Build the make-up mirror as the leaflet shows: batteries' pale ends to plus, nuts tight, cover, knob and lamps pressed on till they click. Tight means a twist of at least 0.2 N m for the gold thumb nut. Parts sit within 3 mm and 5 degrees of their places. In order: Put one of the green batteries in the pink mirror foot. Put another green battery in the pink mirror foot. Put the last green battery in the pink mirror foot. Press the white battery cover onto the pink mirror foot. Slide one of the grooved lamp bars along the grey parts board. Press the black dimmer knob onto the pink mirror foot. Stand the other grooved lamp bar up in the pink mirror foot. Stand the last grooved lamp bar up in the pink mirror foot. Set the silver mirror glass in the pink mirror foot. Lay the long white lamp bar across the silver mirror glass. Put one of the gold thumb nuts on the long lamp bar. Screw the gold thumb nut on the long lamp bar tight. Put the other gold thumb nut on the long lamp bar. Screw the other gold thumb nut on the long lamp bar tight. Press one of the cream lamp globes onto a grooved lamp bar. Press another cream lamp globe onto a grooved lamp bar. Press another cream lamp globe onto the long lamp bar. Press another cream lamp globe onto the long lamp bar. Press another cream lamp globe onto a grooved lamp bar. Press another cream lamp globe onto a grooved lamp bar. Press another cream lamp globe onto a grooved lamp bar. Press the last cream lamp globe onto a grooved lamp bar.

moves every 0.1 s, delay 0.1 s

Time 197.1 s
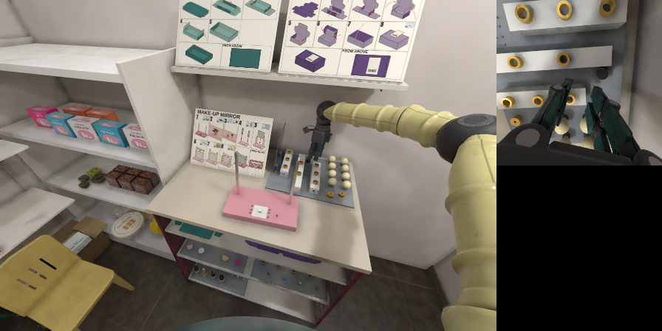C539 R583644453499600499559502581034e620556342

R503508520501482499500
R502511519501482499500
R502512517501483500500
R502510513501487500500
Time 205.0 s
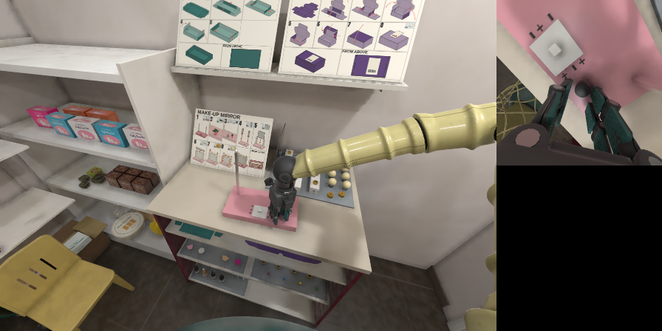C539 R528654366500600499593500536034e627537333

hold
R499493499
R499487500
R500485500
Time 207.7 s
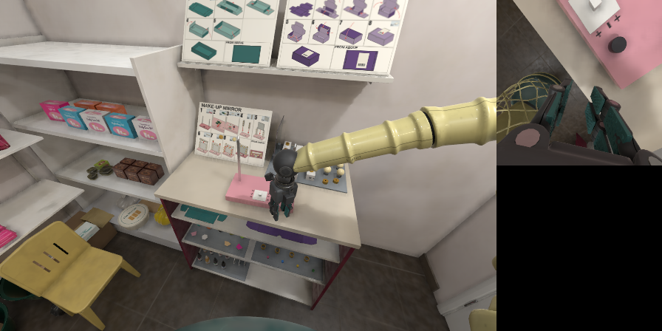C539 R528648366500600499593500536034e628534330

hold
hold
hold
R510499504500503502500
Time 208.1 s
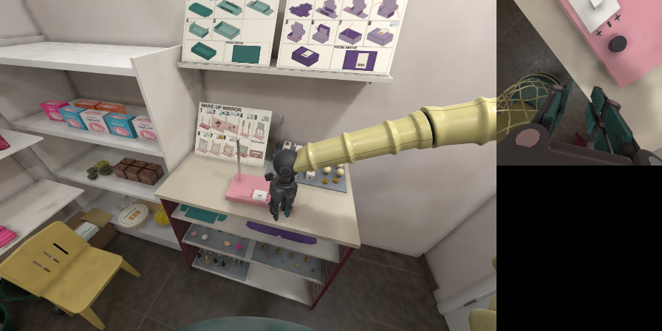C539 R528648366500600499593500536034e628534331

R521497510501507504500
R534496516501511506500
R541497520501514507500
R543499524501516507500
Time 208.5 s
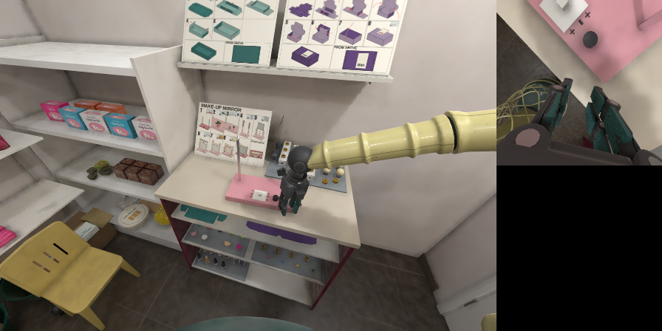C539 R536647370494600501596505527034e637536324

R542500527500515507512
R536501534500514506500
R529502541500513505500
R519500546500511504500e500512505
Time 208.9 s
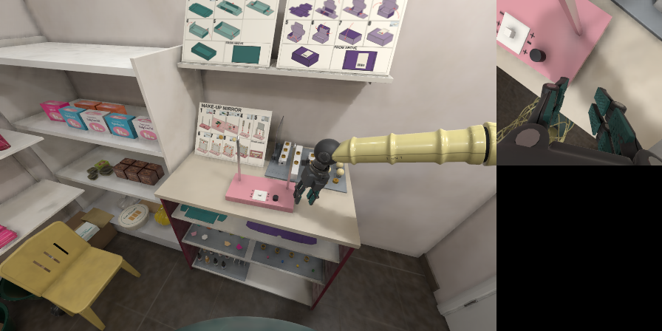C539 R555647385483598504599517502046e650542314

R511498549500508502500e491509514
R505497550500507501500e483505521
R500496551499506500500e478504525
R497495551499505499500
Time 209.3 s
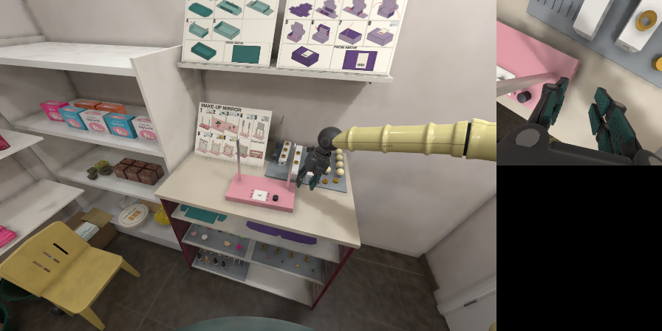C539 R560646407480598505597521489046e647546319

R494496551500504499500
R492496551500504499500
R492497551500504498500
R490497551500504497500
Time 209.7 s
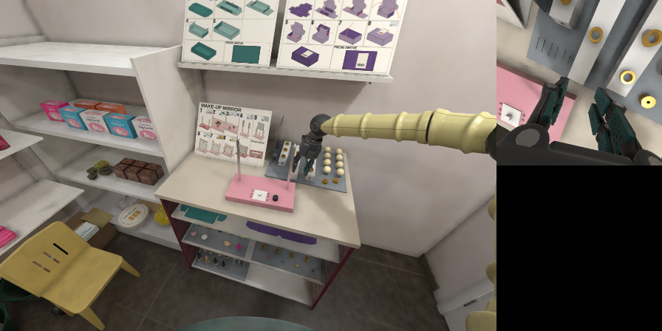C539 R558644429481598504597519483046e634549331

R489499550500504497500
R488501550500504497500
R487503550500504497500
R487506549500504496500
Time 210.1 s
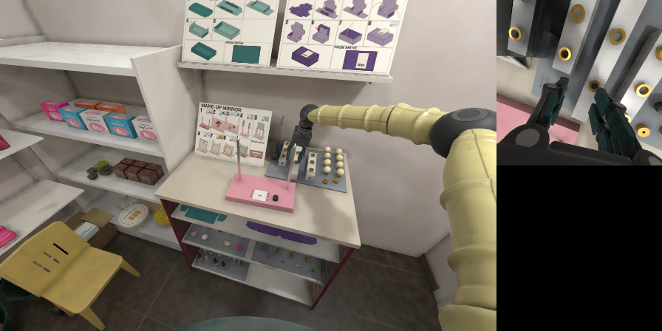C539 R554644451485599503596515476046e616553344

R487508546500504496500
R488508537500504496500
R491506526500503497500
R495503513
